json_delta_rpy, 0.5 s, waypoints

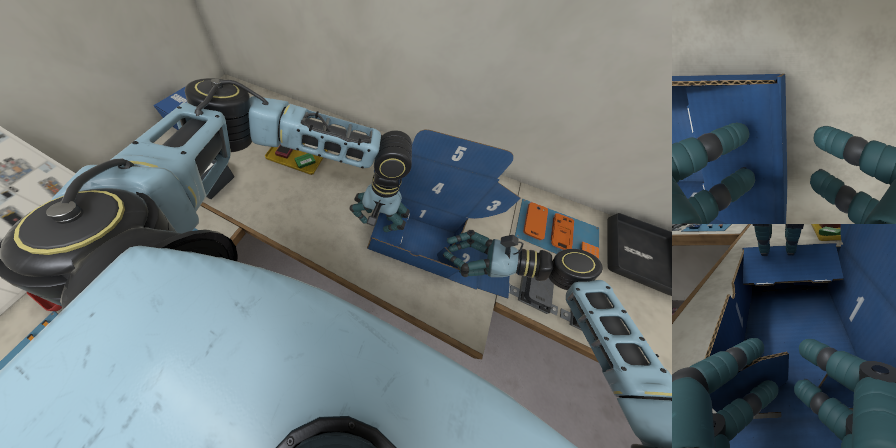R 424 -136 53, -8 88 -47, 100 7 -2, 26, tips 19 -23 130, 19 19 129, -19 16 129, -19 -13 128. L 401 69 70, -8 -5 -100, -8 100 -5, 42, tips 19 27 111, 19 -31 115, -19 -29 113, -19 27 112. Base. Head 29 63. Camera 105 29 600, 40 22 -89, 48 -88 0

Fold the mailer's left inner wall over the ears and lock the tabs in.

{"right": {"position": {"x": 1.5, "y": 1.0, "z": -1.8}, "rotation": {"roll": -0.2, "pitch": 0.4, "yaw": -0.1}, "grip": 0.28, "thumb": {"thumb_x": -0.5, "thumb_y": 2.5, "thumb_z": 0.2}, "index": {"index_x": 0.0, "index_y": 2.7, "index_z": 0.7}, "middle": {"middle_x": 0.0, "middle_y": 3.2, "middle_z": 1.0}, "ring": {"ring_x": 0.0, "ring_y": -3.8, "ring_z": 1.9}}, "left": {"position": {"x": 0.0, "y": 1.0, "z": -5.9}, "rotation": {"roll": 0.8, "pitch": 0.7, "yaw": -0.1}, "grip": 0.34, "thumb": {"thumb_x": 0.0, "thumb_y": 0.7, "thumb_z": 0.5}, "index": {"index_x": 0.0, "index_y": 4.4, "index_z": -3.3}, "middle": {"middle_x": 0.0, "middle_y": -14.0, "middle_z": 1.0}, "ring": {"ring_x": 0.0, "ring_y": -0.4, "ring_z": -0.7}}, "base": {"forward": -0.1, "left": 0.1, "turn_left": 0.0}}
